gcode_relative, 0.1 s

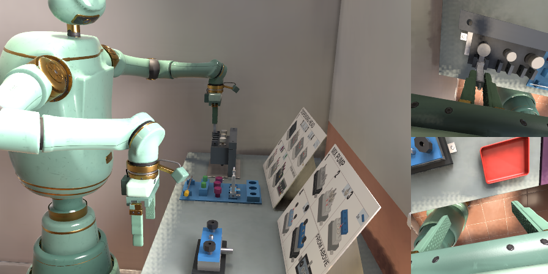R 367 -436 955, 0 0 -100, 0 -100 0, 110. L 463 458 974, 0 1 -100, 0 -100 -1, 13. Base. Camera 562 -1246 1404, -8 96 -28, 100 9 2

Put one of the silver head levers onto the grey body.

T2 G91 G1 X2.4 Y-0.1 Z-0.2 A0.0 B0.0 C0.0 S0.2
